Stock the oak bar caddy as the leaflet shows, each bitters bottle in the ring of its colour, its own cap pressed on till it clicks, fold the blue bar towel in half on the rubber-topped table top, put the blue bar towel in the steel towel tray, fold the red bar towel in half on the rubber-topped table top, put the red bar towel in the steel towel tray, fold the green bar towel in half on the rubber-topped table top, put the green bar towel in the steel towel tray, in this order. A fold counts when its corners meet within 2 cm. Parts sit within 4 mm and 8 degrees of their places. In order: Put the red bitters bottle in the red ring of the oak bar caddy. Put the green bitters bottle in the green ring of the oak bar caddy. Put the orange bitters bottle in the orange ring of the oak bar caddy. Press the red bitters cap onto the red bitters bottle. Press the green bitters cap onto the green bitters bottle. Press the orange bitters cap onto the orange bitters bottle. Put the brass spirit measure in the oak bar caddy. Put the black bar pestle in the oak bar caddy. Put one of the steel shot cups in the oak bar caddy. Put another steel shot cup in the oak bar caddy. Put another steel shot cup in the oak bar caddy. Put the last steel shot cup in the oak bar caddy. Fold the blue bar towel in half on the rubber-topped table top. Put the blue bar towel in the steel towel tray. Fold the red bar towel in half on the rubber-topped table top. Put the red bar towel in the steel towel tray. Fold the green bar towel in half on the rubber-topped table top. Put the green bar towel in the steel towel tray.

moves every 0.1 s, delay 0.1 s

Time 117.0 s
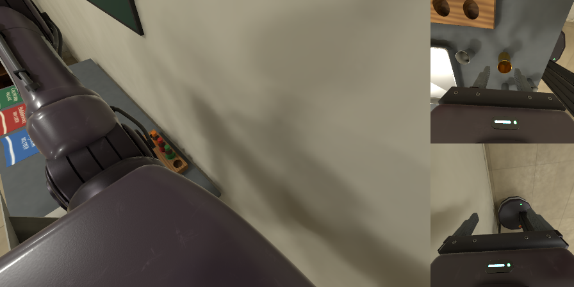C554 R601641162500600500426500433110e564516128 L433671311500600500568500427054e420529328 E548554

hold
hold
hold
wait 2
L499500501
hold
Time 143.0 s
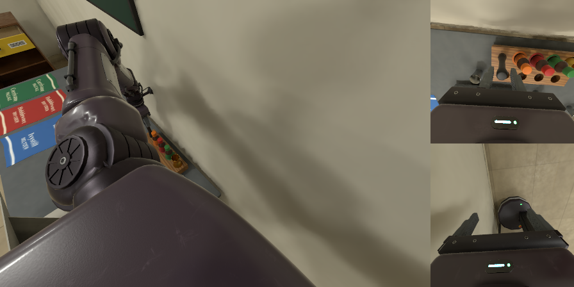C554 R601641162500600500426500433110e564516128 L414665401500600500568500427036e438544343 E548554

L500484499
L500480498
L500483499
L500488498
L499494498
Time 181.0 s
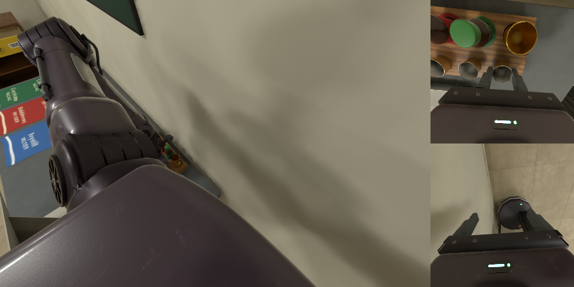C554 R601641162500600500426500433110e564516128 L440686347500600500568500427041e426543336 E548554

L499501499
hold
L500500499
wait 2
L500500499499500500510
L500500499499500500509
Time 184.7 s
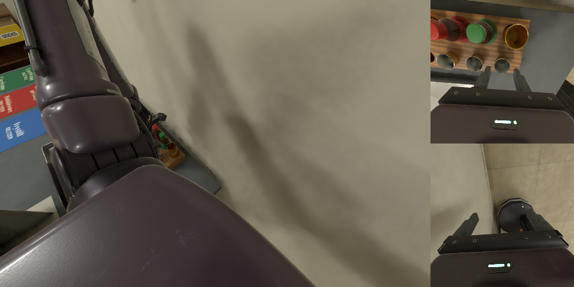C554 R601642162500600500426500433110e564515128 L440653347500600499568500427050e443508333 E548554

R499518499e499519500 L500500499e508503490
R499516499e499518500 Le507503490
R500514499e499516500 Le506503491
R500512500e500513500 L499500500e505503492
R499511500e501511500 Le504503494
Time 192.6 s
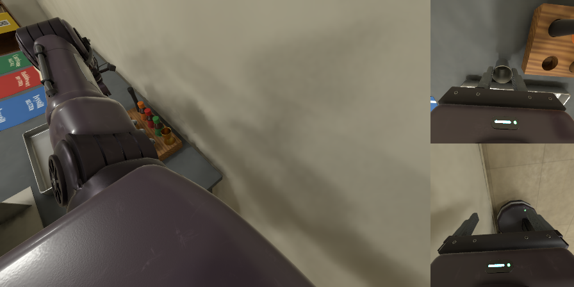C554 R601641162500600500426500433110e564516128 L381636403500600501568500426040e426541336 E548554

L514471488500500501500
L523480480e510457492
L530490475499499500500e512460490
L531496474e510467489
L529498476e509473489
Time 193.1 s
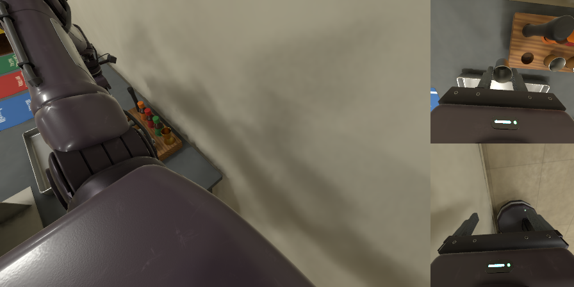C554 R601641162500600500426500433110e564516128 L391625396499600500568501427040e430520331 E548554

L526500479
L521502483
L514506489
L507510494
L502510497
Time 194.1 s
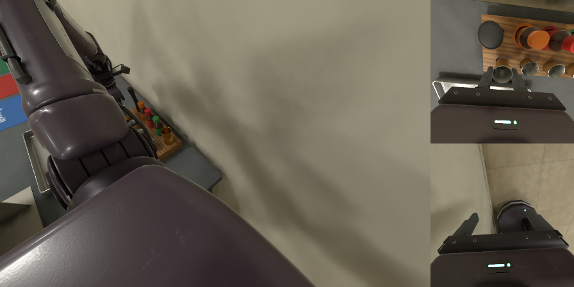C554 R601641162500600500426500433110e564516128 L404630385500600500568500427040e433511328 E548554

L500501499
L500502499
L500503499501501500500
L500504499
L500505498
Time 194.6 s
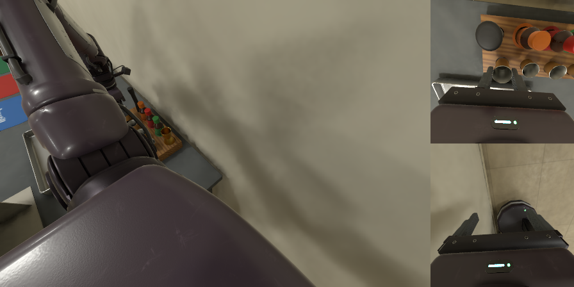C554 R601641162500600500426500433110e564516128 L404631385500600500568500426040e432512328 E548554

L500504499
L500504499
L500504499
L499504499
L499504499
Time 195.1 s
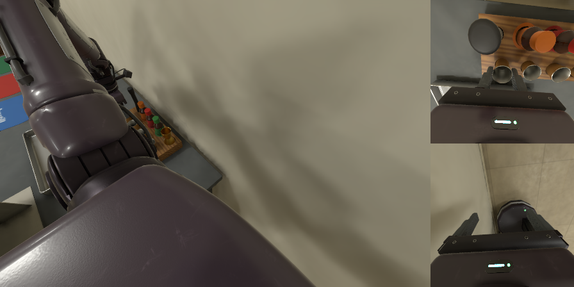C554 R601641162500600500426500433110e564516128 L404634386500600500568500426040e432514329 E548554

L500504499
L500504499
L500504498
L500504498
L500504499
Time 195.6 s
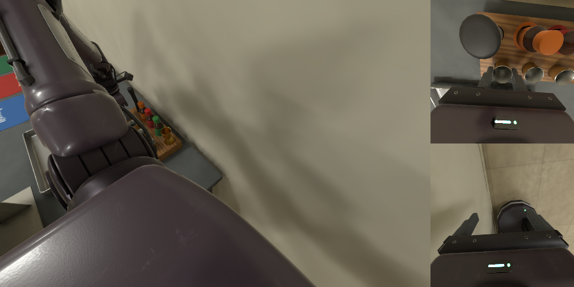C554 R601641162500600500426500433110e564516128 L404637385500600500568501426040e431516330 E548554

L500504499
L500503499
hold
hold
L500499499
hold
hold
L500499499500500500510
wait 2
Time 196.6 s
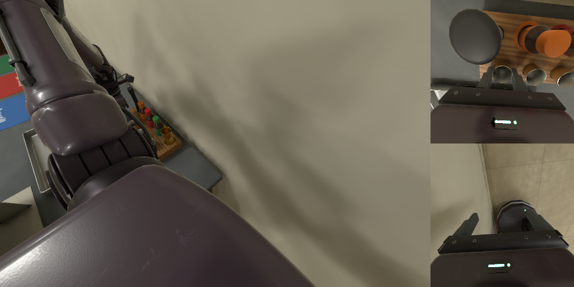C554 R601641162500600500426500433110e564516128 L404639386500600500568500426040e431517330 E548554

hold
hold
hold
L500498498
L500496498
L499491499
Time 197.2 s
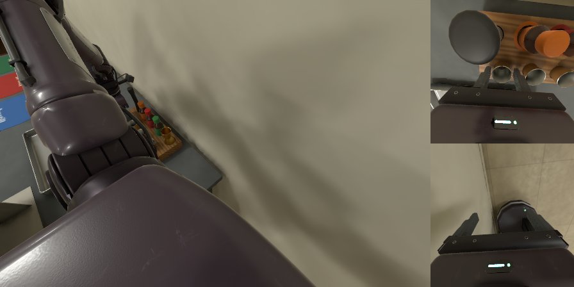C554 R601641162500600500426500433110e564516128 L404639385500600500568500426050e431517330 E548554

L499485499
L500479499
L500475498
L500475499500500499500e507486494
L500479499
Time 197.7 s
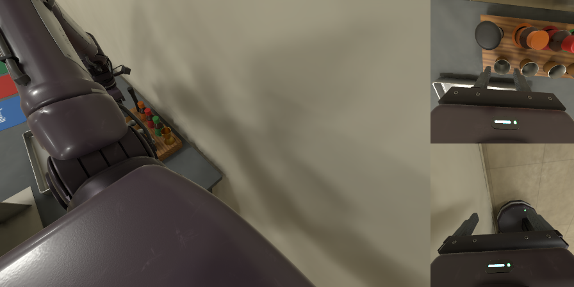C554 R601641162500600500426500433110e564516128 L404629385500600501568501426050e432511327 E548554

L499484499
L499489499
L499494499
hold
L500499499
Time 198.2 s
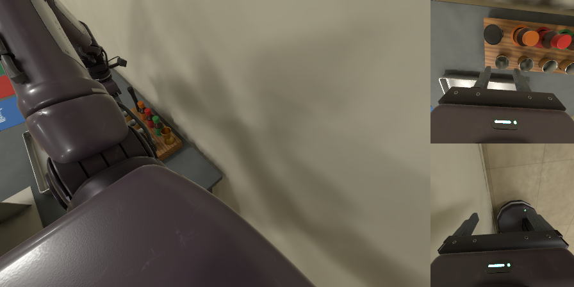C554 R601641162500600500426500433110e564516128 L404622386500600500568500426050e434507325 E548554

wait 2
R500498499 L500498499
R500493499e501493500 L500493499e501493501
R500487499e502485500 L500485499e500486501
R500481499e501480500 L499479499e500480500
R499476498e497477500 L500475498e501478499
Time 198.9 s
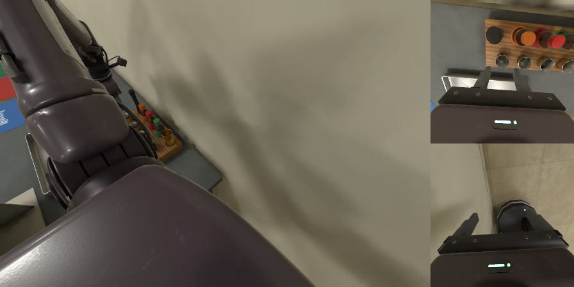C554 R601641162500600500426500433110e564517128 L404622386500600500568500426050e434508325 E548554

R499474499e496476501 L499473498e501477498
R500479499e499480500 L499478498e500480500
R500482499e501482500 L500481499e500482501
R500481499e500481500 L500480499e500482501
R500480499e500480500 L500479499e500481500
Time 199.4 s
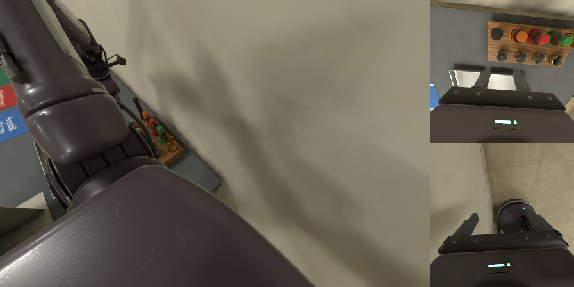C554 R601639162500600500426500433110e563516128 L404621385501600500568500426050e435507325 E548554

R500481499e501481500 L500480499e499481501
R500481499e501480500 L500480499e499481501
R500480499e500480500 L500479499e500480500
R500481499e500481500 L500480498e500481501
R500482499e501482500 L500482498e500482501
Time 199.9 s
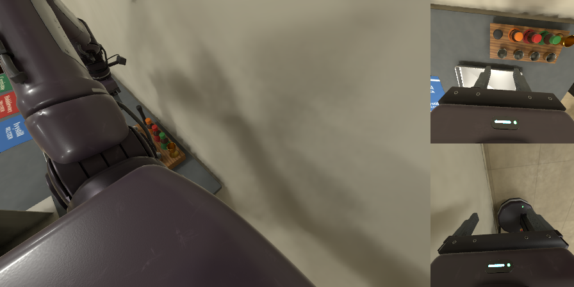C554 R601639162500600500426500433110e563516128 L404621386501600500568500426050e435507325 E548554

R499487499e504484499 L499486498e499485503
R499493499e504490499 L499492499e498491503
R500498499
R500500498
hold
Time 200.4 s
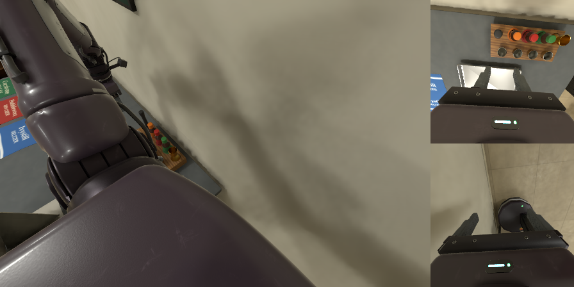C554 R601641162500600500426500433110e564516128 L404623385501600500568500426050e434507326 E548554

hold
L501498497500501500500
L502498496500502500500
L505497493500505500500
L507496490500508500500
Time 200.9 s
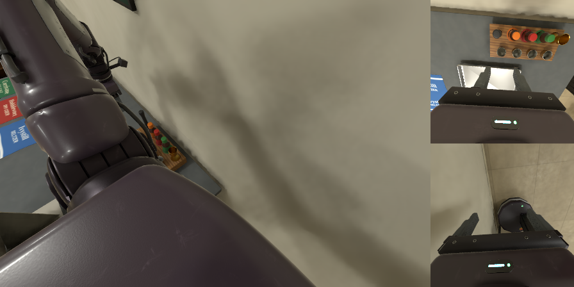C554 R601641162500600500426500433110e564516128 L405623385501600500566500425050e435507325 E548554

L509495488500512500500
L512494485500514500503
L513493483500515500500
L514493482500516500500
L513494482500517500500
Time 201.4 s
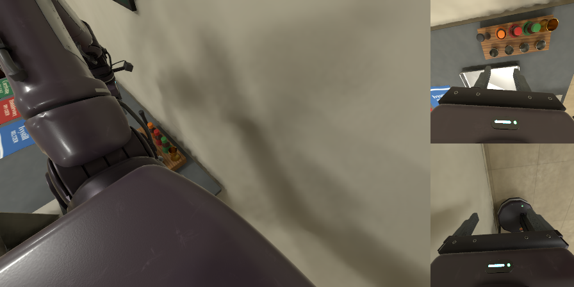C554 R601641162500600500426500433110e564516128 L411620377500600500545500411051e439500322 E548554

L513494483500517500500
L514494483500517500500
L514494483500517500500
L514494482500516500500e507489488
L513494482500516500503e486491477
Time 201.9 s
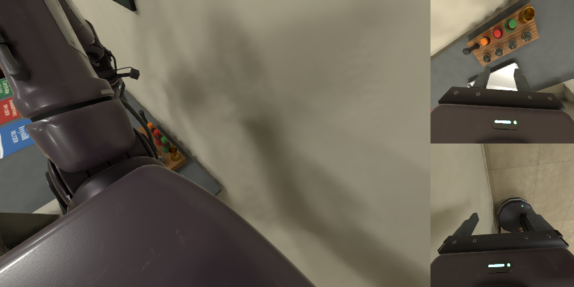C554 R601641162500600500426500433110e564516128 L419617368500600500514500401053e446493318 E548554

L513493482500517499500e470494470
L513493482500517499500e467499469
L513494483499517500500e469503472
L514494483499517501500e472506475
L515494484500517501500e474507477
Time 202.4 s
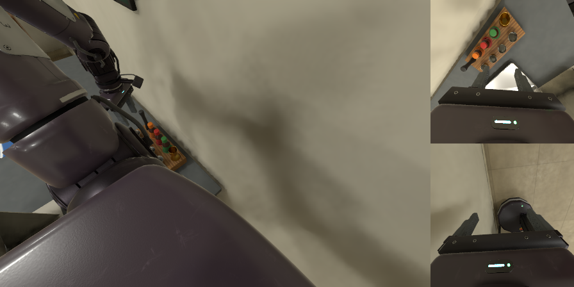C554 R601641162500600500426500433110e564516128 L427614359500600500482500402056e433491303 E548554

L514494483500516500500e475509478
L514494483500516500500e477511480
L513495483500517500503e480512482
L513495483499517500500e481513484
L514494483499516500500e483513485
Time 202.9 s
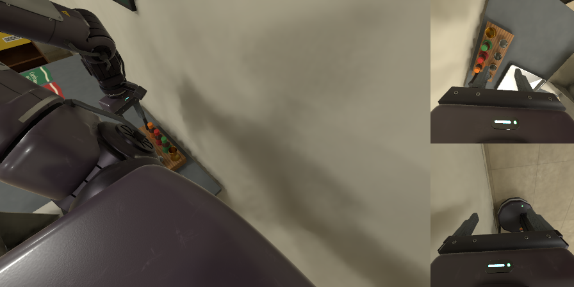C554 R601641162500600500426500433110e564516128 L435611350500600500451500413056e420496291 E548554

L514495484500515500500e485512486
L512495486500515500500e487512489
L510496488500512500500e490510492
L508497490500509500500e493508494
L505498493499506500500e493507496
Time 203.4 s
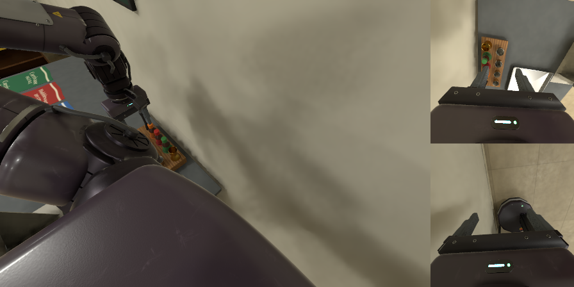C554 R601641162500600500426500433110e564516128 L442608343499600501430500428059e412503284 E548554

L503499496499504500500e494507499
hold
hold
hold
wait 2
L499500500
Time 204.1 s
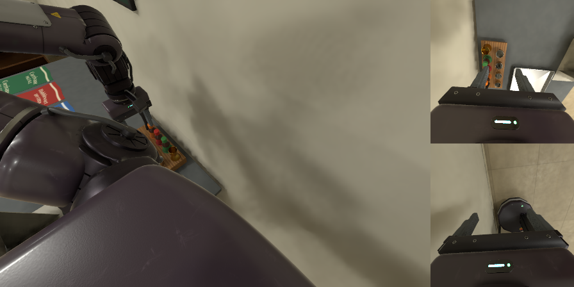C554 R601641162500600500426500433110e564516128 L443608341499600500427499432059e410505283 E548554

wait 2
L499500500
B496499500
B489497500
B480495500
B472492500
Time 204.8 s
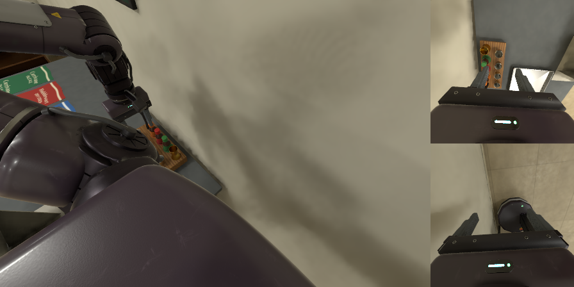C554 R601641161500600499426499433110e564516127 L442608341499600499427499432059e409505282 E548554

B465490500
B458489500
B453487500
B448486500
B443485499
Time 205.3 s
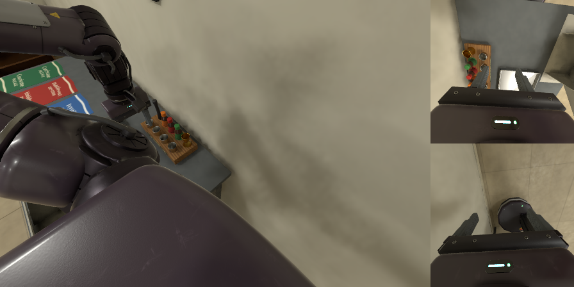C554 R601641161500600500426500433110e565516130 L442608341499600500427499432059e411505285 E548554

B439484499
B437483500
B436482500
B435482500
B435482500
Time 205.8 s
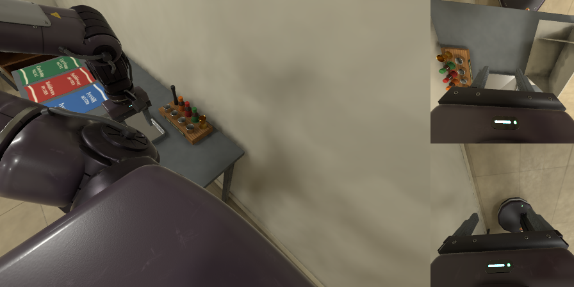C554 R601641162500600500426500433110e566516131 L443608341499600500427499432059e412505286 E548554

B437483500
B440484499
B443485499
B447486500
B452487500
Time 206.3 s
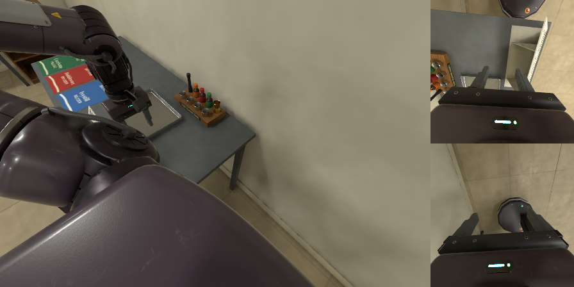C554 R601641162500600500426500433110e566516131 L443608342499600500427500432059e412505286 E548554

B459489500
B466490500
B473492500
B480495500
B488497500
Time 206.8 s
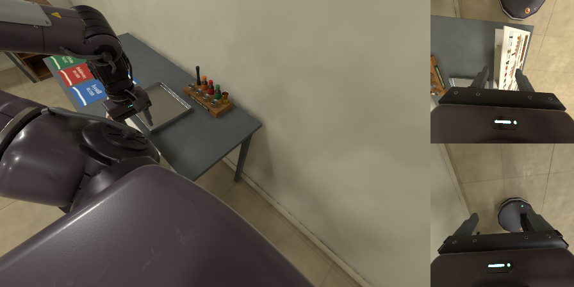C554 R601641162500600500426500433110e565516130 L443608342499600500427500432059e411505285 E548554

B494499500
B494503500
B488510500
B479516500
B469521500
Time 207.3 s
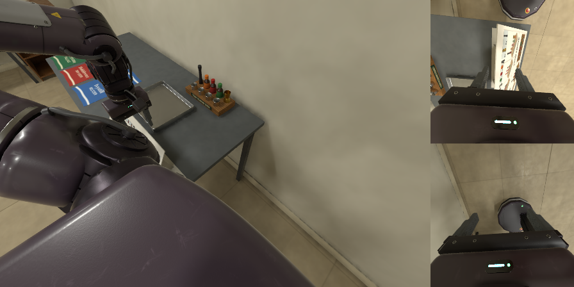C554 R600642162499600500426499433110e563516128 L442607341499600500427499432059e409505283 E548554

B462526501
B456530501
B451534501
B448536500
B447537500
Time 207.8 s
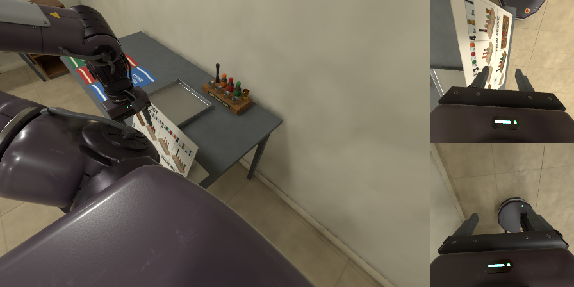C554 R601641162500600500426500433110e567516129 L442608341499600500427499432059e413505283 E548554

B447537501
B447537501
B449535501
B453533500
B459529500
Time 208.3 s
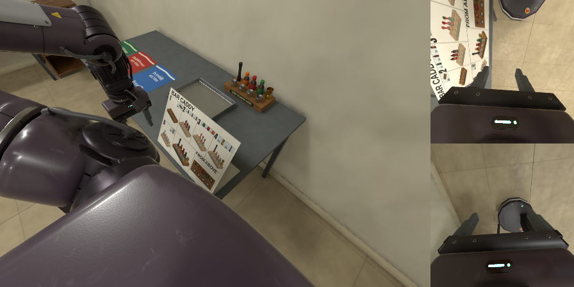C554 R601641162500600500426500433110e568516129 L443608341500600500427499432059e414505284 E548554

B465524500
B472519501
B480514501
B489508500
B496504500
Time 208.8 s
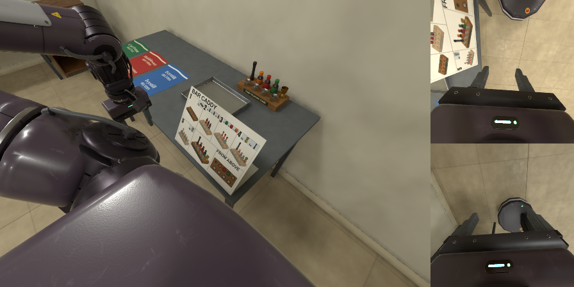C554 R602641162500600500426500433110e566516128 L443608341500600500427500432059e412505283 E548554

B500505500
B501511500
B501519500
B501526500
L494502503500500499500 B501532499
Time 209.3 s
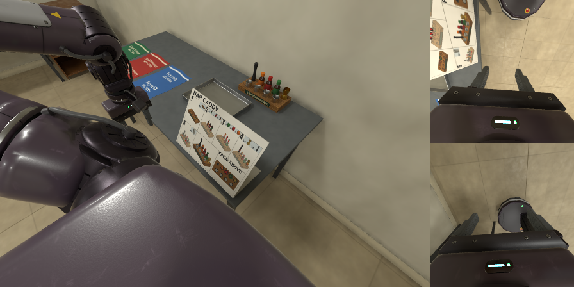C554 R600642162500600500426500433110e563516128 L442607342499600500427499432059e409505283 E548554

B501538499
B502544500
B502548500
B502553500
L499501501 B502556499
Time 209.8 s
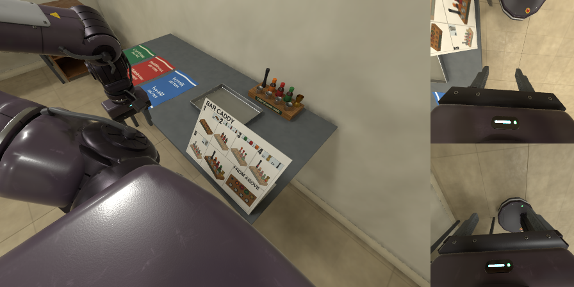C554 R601641162500600500426500433110e565516126 L442607341499600500427500432059e411505281 E548554

B502559499
B502562499
B503563500
B503564500
B502564500
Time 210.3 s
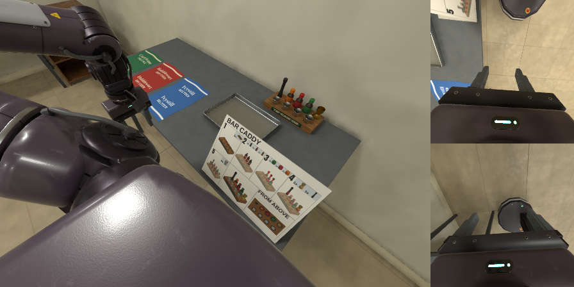C554 R601641162500600500426500433110e566516125 L443608341500600500427500432059e412505280 E548554

B502563499
B503562499
B503560499
B502557500
B502553500
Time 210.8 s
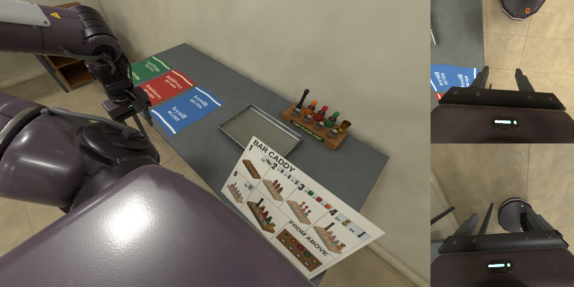C554 R601641162500600500426500433110e566516125 L443608341500600500427500432059e412505280 E548554

B502549500
B502543499
B501538499
B501533500
B501527500
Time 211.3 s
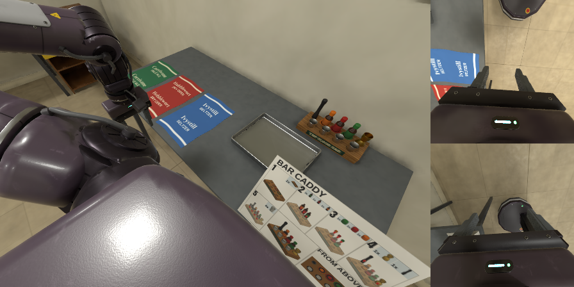C554 R601641161500600500426500433110e566516126 L443608341500600500427500432059e411505281 E548554

B501520500
B500513500
hold
B501503500
B502507500
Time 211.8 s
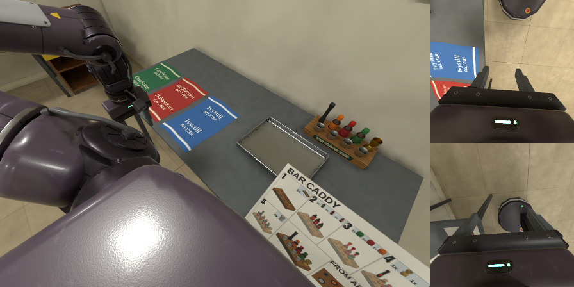C554 R602641161500600500426500433110e565516127 L443608341500600500427500432059e410505282 E548554

B502514500
B503520500
B504526500
B505533500
B506538500
